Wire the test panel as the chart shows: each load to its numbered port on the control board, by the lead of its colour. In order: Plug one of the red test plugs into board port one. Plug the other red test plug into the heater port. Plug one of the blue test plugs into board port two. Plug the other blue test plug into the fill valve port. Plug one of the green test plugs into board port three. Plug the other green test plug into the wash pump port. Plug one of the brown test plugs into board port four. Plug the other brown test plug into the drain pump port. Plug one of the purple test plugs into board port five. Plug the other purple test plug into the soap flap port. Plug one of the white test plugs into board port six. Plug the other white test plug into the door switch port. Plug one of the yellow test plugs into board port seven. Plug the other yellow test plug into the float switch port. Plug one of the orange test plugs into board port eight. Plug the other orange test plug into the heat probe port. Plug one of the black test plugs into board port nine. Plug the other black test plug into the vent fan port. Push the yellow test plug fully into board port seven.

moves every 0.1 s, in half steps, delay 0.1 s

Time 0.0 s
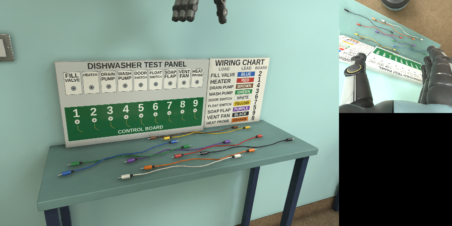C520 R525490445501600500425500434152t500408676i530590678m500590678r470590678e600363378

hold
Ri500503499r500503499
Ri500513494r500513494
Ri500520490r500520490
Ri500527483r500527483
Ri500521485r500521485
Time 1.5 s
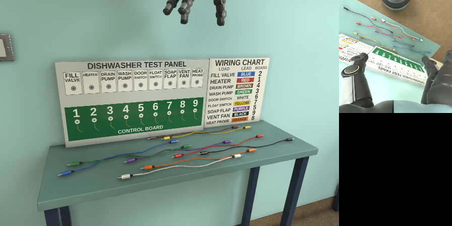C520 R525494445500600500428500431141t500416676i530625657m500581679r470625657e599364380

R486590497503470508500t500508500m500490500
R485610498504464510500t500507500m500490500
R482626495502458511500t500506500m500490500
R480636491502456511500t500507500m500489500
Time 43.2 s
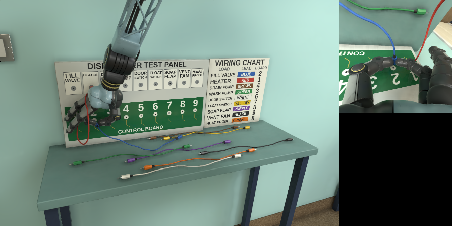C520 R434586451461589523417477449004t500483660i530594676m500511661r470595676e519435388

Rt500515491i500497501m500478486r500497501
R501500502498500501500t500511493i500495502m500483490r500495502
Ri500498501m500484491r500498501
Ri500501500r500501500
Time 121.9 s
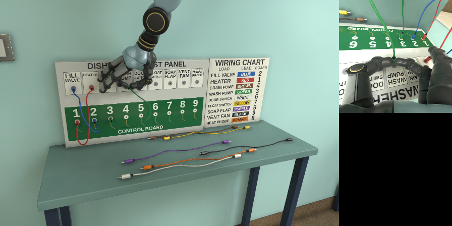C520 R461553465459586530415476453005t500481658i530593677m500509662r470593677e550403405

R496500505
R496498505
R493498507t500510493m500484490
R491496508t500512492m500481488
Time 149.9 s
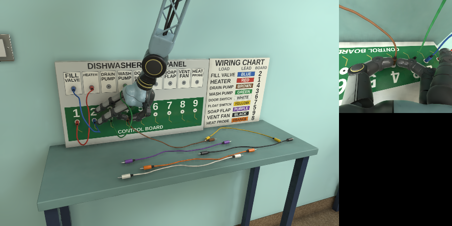C520 R461586463459586531415476453009t500482658i530619662m500515660r470618663e528427399

R500510486504500502500t500502500i500504497m500499500r500507494
Rt500502499m500498499r500507494
R499502498t500508496i500497502m500489494r500503497
R499498503502502499500t500514492i500494505m500480487r500496503
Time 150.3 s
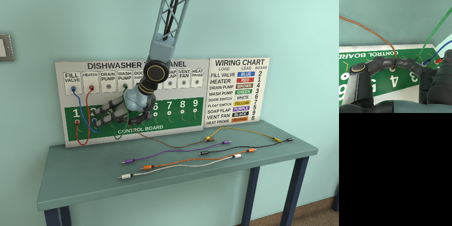C520 R461588461458585532415476453001t500486657i530624657m500510658r470623659e526428396

R499498506t500516491i500492506m500477485r500492506
R498496508t500516490i500492506r500492506
R497496511t500516490i500492506m500477485r500492506
R496494517i500492505r500492505
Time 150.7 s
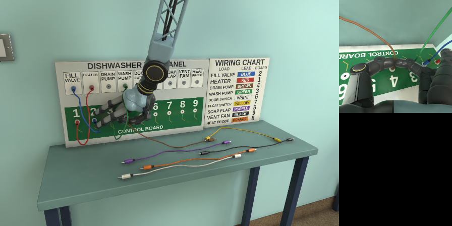C520 R461588461458585533415476454000t500487657i530614665m500508658r470614665e525428395

R497494521t500516490i500492505r500492505
R496494524i500492505r500492505
R494492525i500492505r500492505
Ri500492505r500492505
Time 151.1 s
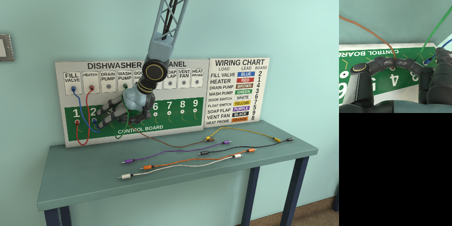C520 R460588463459585533415476453000t500488657i530604672m500509658r470605672e527428397

R494494520
R495494522
Ri500499500r500499500
R496494519
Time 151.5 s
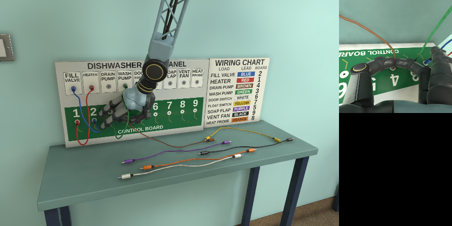C520 R460587463459585533415477453000t500488657i530598676m500509658r470598676e527428397

R497496514
R497498507501500502500i500498500r500498501
R499500503
R501500502
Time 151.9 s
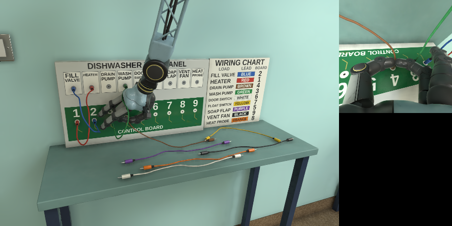C520 R460588463458585533415476453000t500488657i530595676m500509658r470596676e526428396

R501498502t500509493i500507497m500484490r500506496
R500498500t500498498i500516491m500500498r500520488
R499498498t500489501i500522487m500512501r500520488
Rt500488502m500514502r500516489
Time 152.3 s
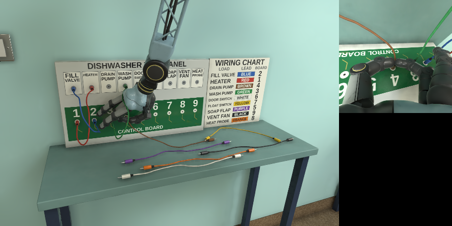C520 R460587463458584533415476453003t500485657i530610668m500511657r470612667e526428396

Rt500489501i500514490m500514503r500512490
Rt500495500i500508493m500506501r500509493
R504500502t500499499m500501500
Rt500502500
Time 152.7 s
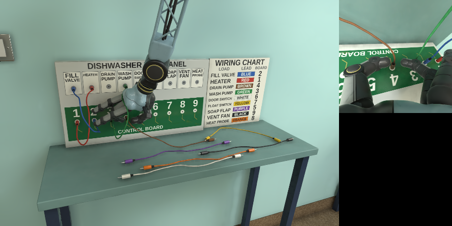C520 R460587463458584533415476453024t500475658i530623658m500523660r470625657e526428396

R503502501496498505500t500503500
R501506497492496514500t500504499i500497502m500498499r500497502
R503514501486494518500t500501500i500501500m500499500r500499500e539508570
R502522499482492516500t500503500m500496500r500501499
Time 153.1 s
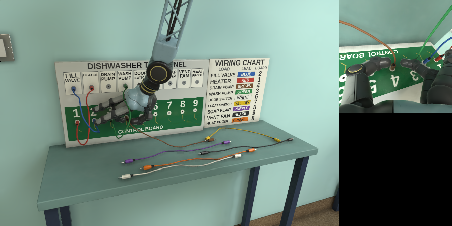C520 R460589462451583528418467453020t500479657i530623658m500521659r470622658e530428403

R501522502480490513500t500503501m500496501e568520608
R501518502483492511500t500503500m500496500e559522590
R501512502489496512500t500504500m500495500
R500508496494498509500m500495500
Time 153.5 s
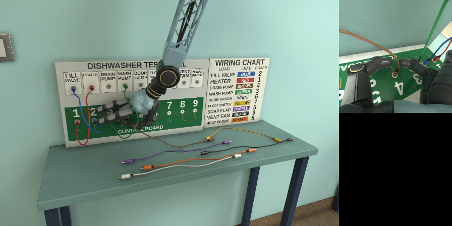C520 R460593462443581516423456454012t500482658i530625657m500517660r470625657e540433419

R502502496496500505500t500503500m500495500
R504498495498502504500t500504500m500495500
R508498495499506503500t500504500m500495500
R517498489499510503500t500504500m500495500
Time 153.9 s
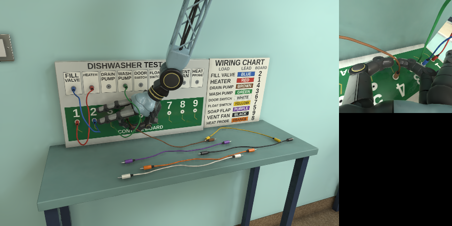C520 R461593461441579516424453456002t500485658i530625657m500510660r470625657e540433419

R526496488498512504500t500504500m500496500
R543494497498514504500t500505500
R556494507498512501500t500501499i500498501m500497499r500498501
R567492512499508498500t500502498i500494506m500495497r500493506
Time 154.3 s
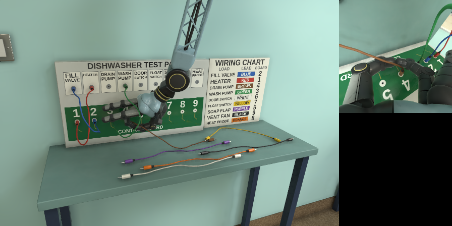C520 R468592460441578520421450463000t500489659i530625657m500509661r470625657e538430416

R577486518i500493506r500493506
R587482518500500496500i500493505r500494505
R594480519497496492500i500494505r500493506
R594474510497486488500i500494504m500496498r500493505
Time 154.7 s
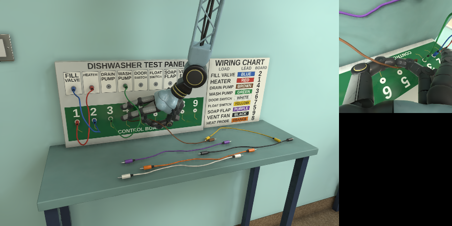C520 R487589464444580520419453464000t500488658i530616664m500508660r470617664e547423420

R591470497497474483500i500495504r500496503
R572470487497470483500r500499500
R553474486498474485500i500498501r500499501
R541480486498476485500e562472523
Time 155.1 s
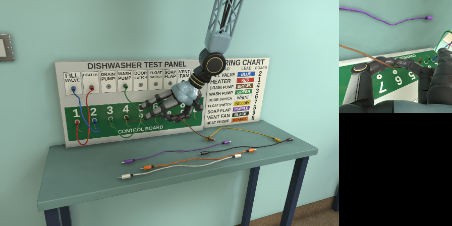C520 R502583462450586510423461450000t500488658i530611668m500508660r470612667e562413427

R536480487498476485500r500498501e550474516
R544482487502472485500r500500499e527474497
R557488485505462482500r500500499e489476471
R568496483509452480500e471480462
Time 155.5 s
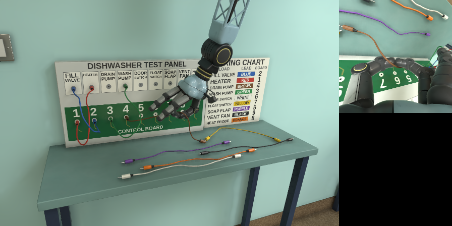C520 R512579459459591502431470434000t500488658i530610668m500508660r470611667e567408426

R577508487514444482500r500500501e474492474
R584524494518440484500e494504499
R578538496516448488500r500499501e516516525
R567546498512462493500r500500499
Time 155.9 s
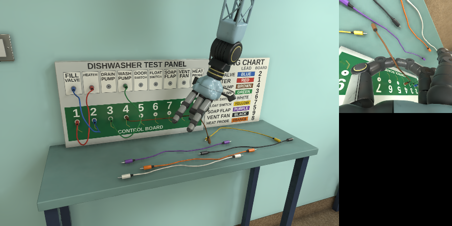C520 R529583457469595498461485409000t500488658i530610668m500508660r470611668e567408425

R554556496507480496500r500501499
R541562498r500500499
R529562498r500499501
R520558502500500500500r500499501
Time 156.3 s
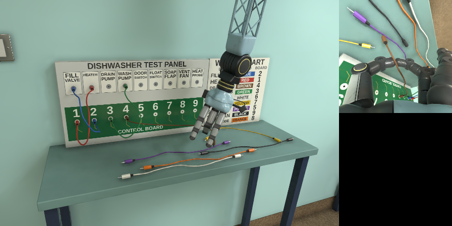C520 R538596457471596498470489405000t500488658i530610668m500508660r470611667e573417436

R512544500t500497500i500503498m500502499r500503498e505540527
R509530499t500488500i500509494m500513500r500509493
R507524500t500482500i500513490m500520500r500513490
R506524501t500483501i500511491m500519501
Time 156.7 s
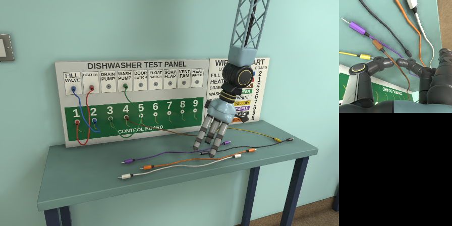C520 R540603457471596498470489405009t500482658i530616664m500515660r470616664e574422440

R508522497i500506495m500511500r500506495
R515516493m500505500
R521508489t500498500
R526506486t500498500
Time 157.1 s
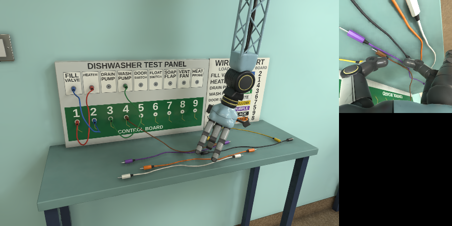C520 R543607455471596498470489405037t500469658i530625657m500530660r470624657e571426441

R536504487
R544500487500500500500t500498501
R551486494
R552472496
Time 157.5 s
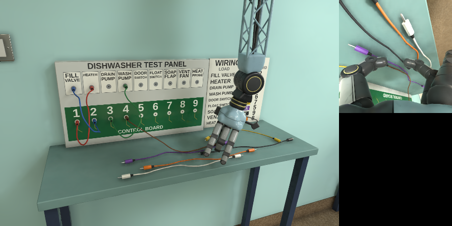C520 R552607453471596498470489405039t500468658i530625657m500530660r470625657e571425441

R548458501t500501500
R536452501t500501500
R518464503
R507486500
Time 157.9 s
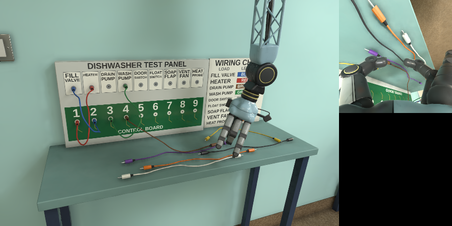C520 R559598453470596499470489405038t500468658i530625657m500530660r470625657e579417439

hold
hold
R500500500500504500500t500501500m500498500
R498500501500510500500t500505500m500495500
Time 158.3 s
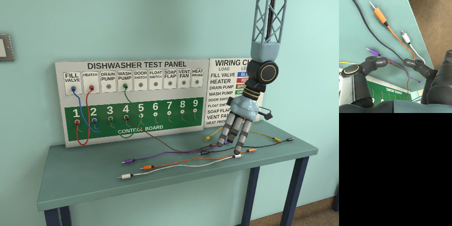C520 R559598453471596498469489406038t500469658i530625657m500529660r470625657e579417439

R495498503500520500500m500495500
R493498504500534500500t500504500m500495500
R492496505500550500500t500503500m500496500
R488496507500564500500t500503500
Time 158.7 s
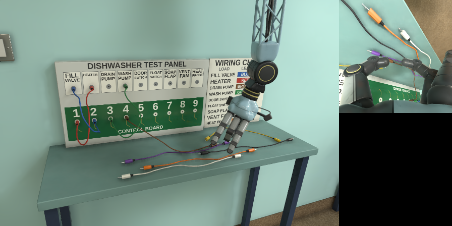C520 R558598454471596505447489416027t500473658i530625657m500523660r470625657e575416437

R486496511502576499500t500498500m500499500
R484496512502582499500t500502498i500498502m500494497r500498502
R484496512502586499500t500501500i500500499m500499500r500501500
R482496513500590500500t500502499i500499501m500497499r500499501
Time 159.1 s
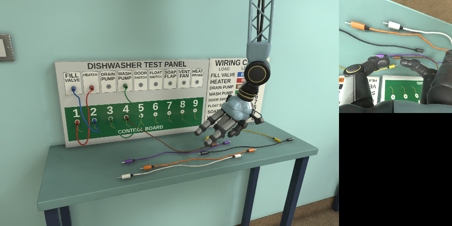C520 R555597457479596520409489459022t500475657i530623658m500519659r470624657e562416429

R482494513502594499500t500502500i500501499m500502501r500500499
R482494513502596499500t500501500
R479494511502598499500r500504496
R481496514502598499500r500505496
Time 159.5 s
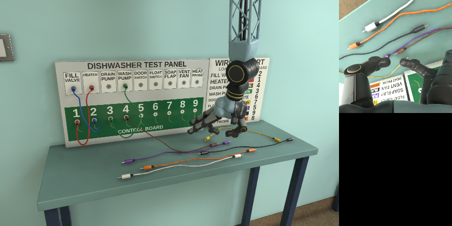C520 R553596460495596528402489519022t500476658i530624657m500521660r470620661e552416420

R481496512499592498500
R483496511499588498500
R483498511502578499500r500501499
R485502510502564499500
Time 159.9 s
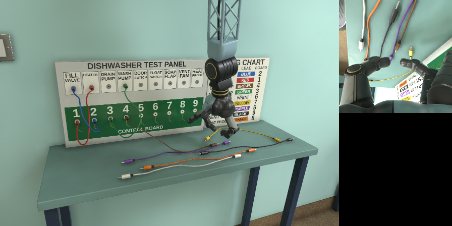C520 R550595463515596524441490580022t500476658i530624657m500521660r470625657e534421403

R490508506501548497500
R494510506499534498500
R498510504500520500500
R498508504
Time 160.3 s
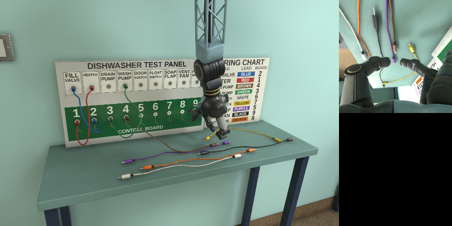C520 R548597464522596519464490593022t500476658i530624657m500521660r470625657e528427398

R501506502502502499500
R500502500
R500500500500500500500
hold
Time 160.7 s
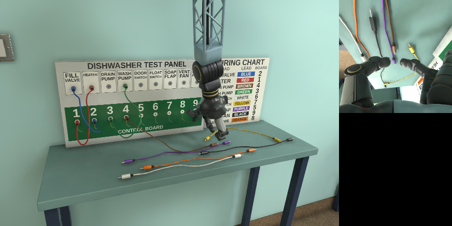C520 R548598464523596519466490593022t500476658i530624657m500521660r470625657e526429398

hold
R499504498500498496500
R495512496501494490500
R491526496504490481500
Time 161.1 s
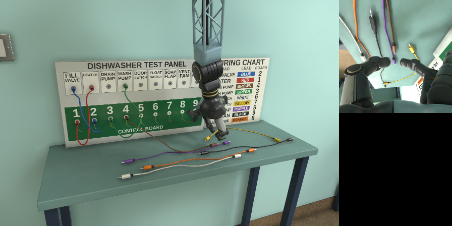C520 R548599464525595519464491593022t500476658i530624657m500521660r470625657e524432395

R485538495509486473500e425592415
R484540493510484470500e428600408
R488538496508486476500e442596419
R494532499507492484500
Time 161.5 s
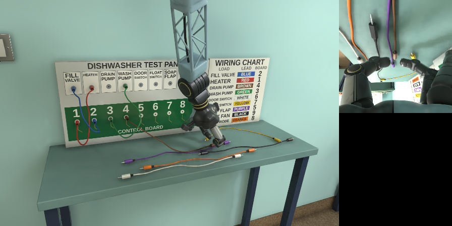C520 R546606464540588527453494588022t500476658i530624657m500521660r470625657e510450379

R497528499t500501500
R500520500t500504500m500496500
R500514500t500505500
R500508500m500495500
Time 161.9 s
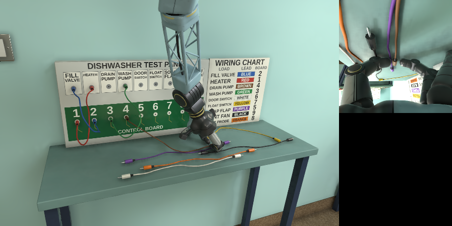C520 R546610463542586529452494587017t500478657i530625656m500519660r470625657e508457376

Rt500503501m500495500
Rm500495500
Rt500503501m500495500
Rt500503501m500495500
